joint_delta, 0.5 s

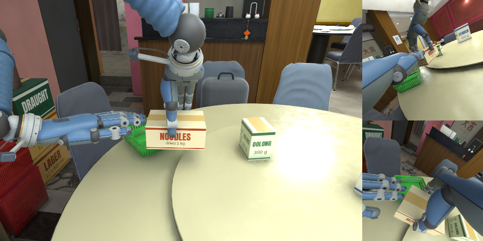R joints 127 -11 -24 89 -94 49 75, 769 -252 189, -4 4 -100, 78 63 -1, 122, tips 25 5 198, 37 154 201, 7 153 199, -22 154 194. L joints 84 9 63 117 7 86 -60, 582 -147 83, 41 -22 -89, -88 16 -45, 47, tips 92 -165 119, 47 -230 153, 8 -245 162, -31 -231 155. Torso joints 253. Camera 275 -702 515, 69 58 -44, 64 -77 0

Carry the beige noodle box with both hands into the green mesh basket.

R440488511351416593503485t502521500i500493501m500490500r500495501 L478458528467564619525499t499500500i503500500m500500500r500500500
